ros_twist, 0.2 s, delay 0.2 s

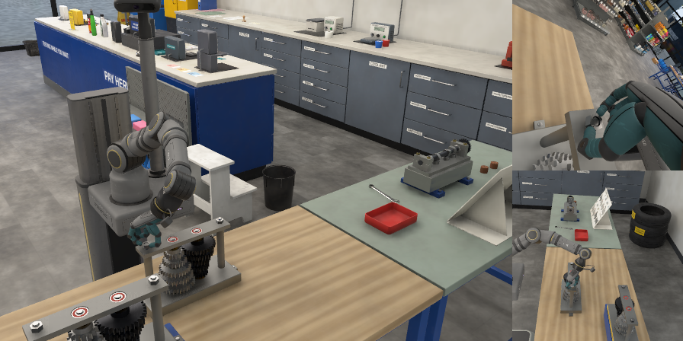R 495 -135 1008, 0 0 -100, -76 -65 0, 13, tips 16 21 91, 15 54 91, 5 38 53. Base. Camera 1565 -546 1733, -74 53 -41, 59 81 0

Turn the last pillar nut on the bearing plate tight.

twist: {linear: {x: 0.002, y: -0.002, z: 0.000}, angular: {x: 0.00, y: 0.00, z: 1.95}}
gripper: {position: 0.017}
thumb: {thumb_x: -0.001, thumb_y: 0.012, thumb_z: -0.003}
index: {index_x: 0.000, index_y: 0.000, index_z: 0.000}
middle: {middle_x: 0.000, middle_y: -0.005, middle_z: 0.013}
cmd_vel: {linear: {x: 0.000, y: 0.000}, angular: {z: 0.00}}
